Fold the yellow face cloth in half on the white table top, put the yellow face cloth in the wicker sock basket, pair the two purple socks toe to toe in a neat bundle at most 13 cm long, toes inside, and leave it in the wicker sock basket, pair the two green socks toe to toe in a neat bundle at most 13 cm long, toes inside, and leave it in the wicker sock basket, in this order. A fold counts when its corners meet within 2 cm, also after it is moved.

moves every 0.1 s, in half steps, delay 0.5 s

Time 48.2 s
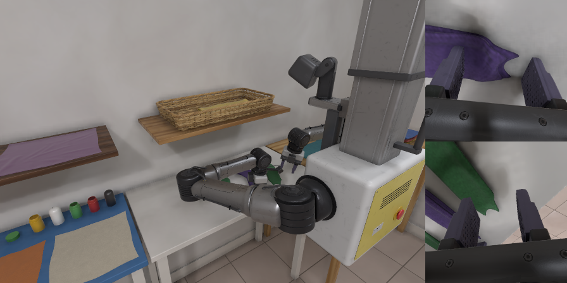C524 R585647491484598511589519459046e667610521 L546661469500600506501506400066e475617426

L500504513500500500490
L500504513498500501491
L499504511498500501494
L500504506500500500490
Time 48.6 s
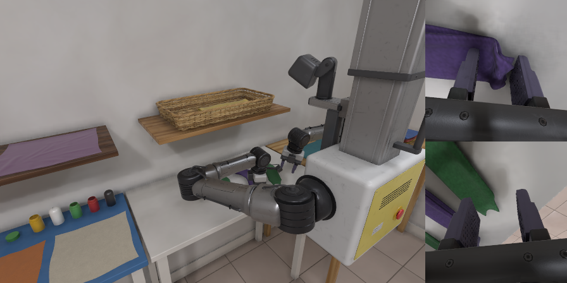C524 R586647491484598511589519459046e667610521 L546661472500600508501508400030e475617427

L501504502500500500493
hold
hold
L499504498498500501495
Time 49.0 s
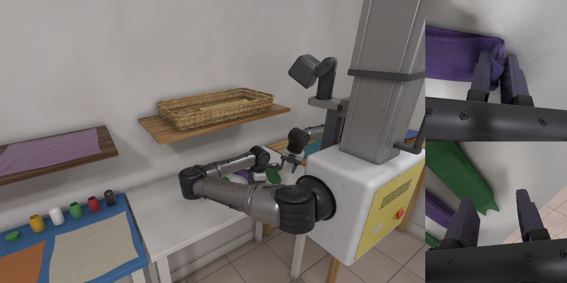C524 R586647491484598511589519459046e667610521 L545661475500600507501507400018e476617428

hold
L501504497
hold
hold
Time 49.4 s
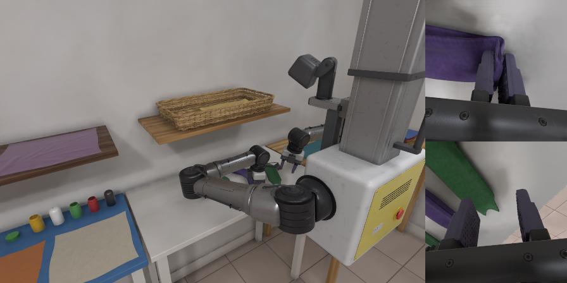C524 R586647491484598511589519459046e667610521 L545661476500600508501508400008e477617429

L499486511497494499500
L496466525497488499500
L494450538496484499490
L494446544494482500500
L495452553489478498500
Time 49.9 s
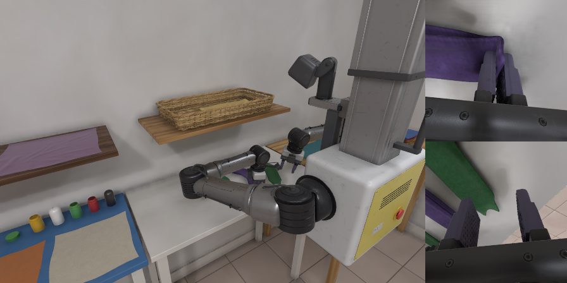C524 R585647491484598511589520459046e667610521 L545661476499600507501507400006e477617429

L495462559486474496500
L494472563482472496500e533474535
L490480565479470494500e537484536
L485492562478468492500e536494532
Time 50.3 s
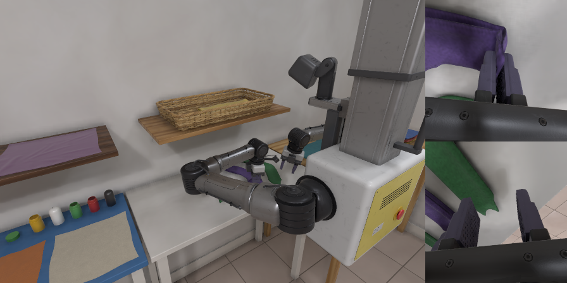C524 R586647491484598511589520459046e667610521 L544652483499600504511504401006e479612433

L481508555478468492500
L472518549480470490500
L469526544479472488500
L471530539482476489500
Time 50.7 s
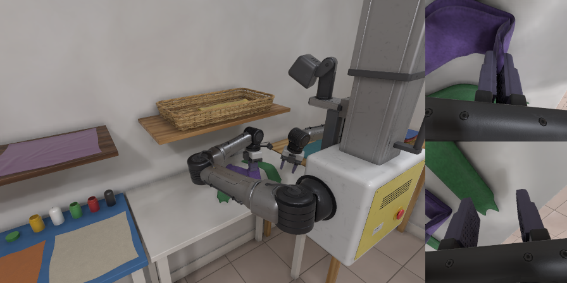C524 R586647491484598511589520459046e667610521 L543645496503600491531490405005e486607440

L476532536485482492500
L479532526490490495500
L485530518494496496519
L491518511497498499500
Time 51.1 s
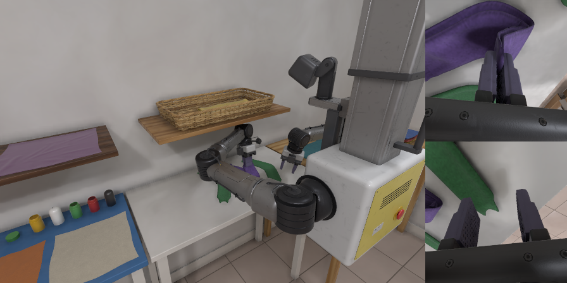C524 R586647491484598511589519459046e667610521 L537648507514596477549473417005e493610445

L496506508
L497500505
L496498506
L496498506
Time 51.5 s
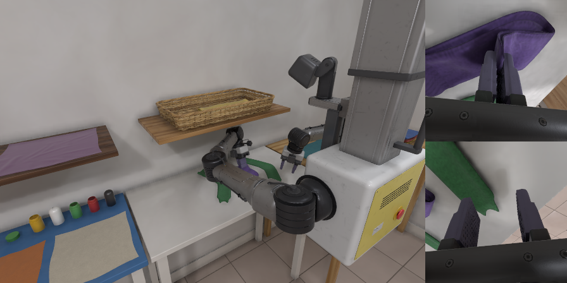C524 R586647491484598511589519459046e667610521 L533655513521593470554463424005e498613449

L494498508503500501500
L487494519511500507500
L481488525520500514509
L486476520525500519500
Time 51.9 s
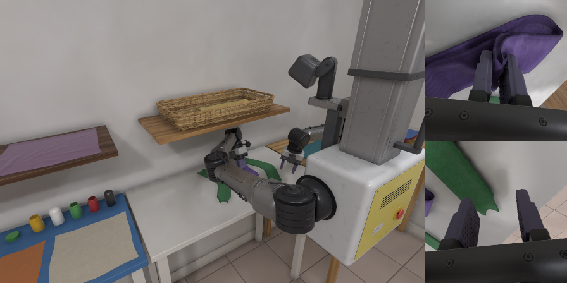C524 R586647491484598511589519459046e667610521 L532656514521593470555463425022e500613449

L496468506525500519510
L514468480525504517500e461474477
L532474458524508515507e454478469
L545490438522512514500e455488467
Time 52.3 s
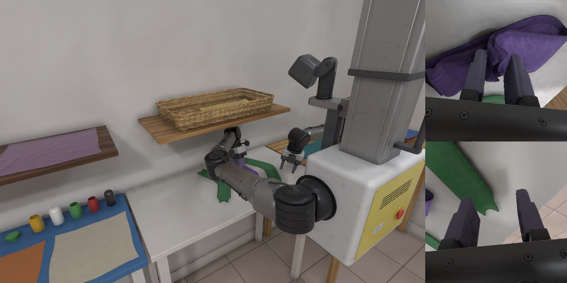C524 R586647491484598511589519459046e667610521 L530654518517596477556471422033e500611450

L552502430522514514503
L548508437518512511500
L535506454513508508500
L519504475506504504500
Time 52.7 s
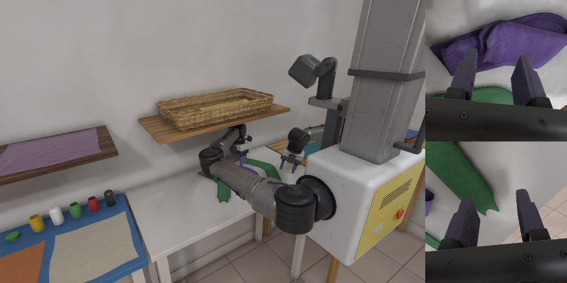C524 R586647491484598511589520459046e667610521 L532648514503600495556494418049e492606445

hold
hold
hold
L496516501500498500500
